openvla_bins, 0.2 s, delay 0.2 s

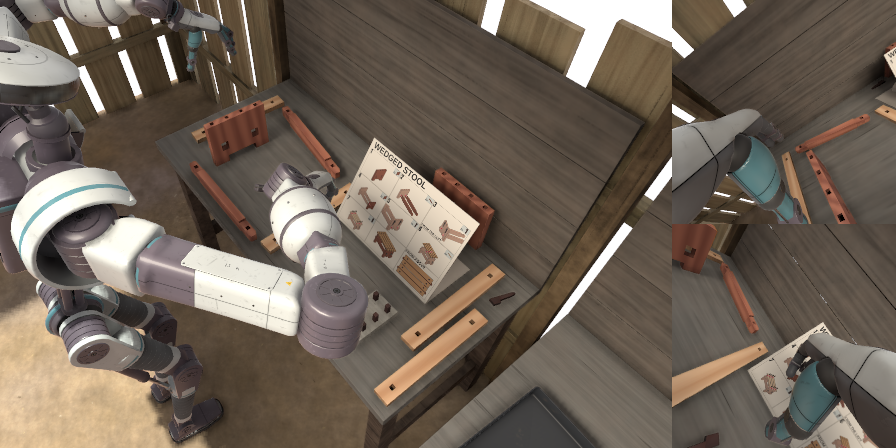R -31 -47 1467, 26 63 73, 46 -75 48, 47, tips 22 6 153, 24 94 138, 9 54 93. L -381 -510 1560, 0 61 80, -79 49 -37, 119, tips 21 14 152, 30 -130 154, 6 -130 154. Base. Camera 1323, 0 -61 -79

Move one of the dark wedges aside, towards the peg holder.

115 149 139 121 125 100 56 130 135 117 128 127 128 128 128 128 128 128 128 128 128 128 255 128 128 128 128 128 128 128 128 128 128 128 128
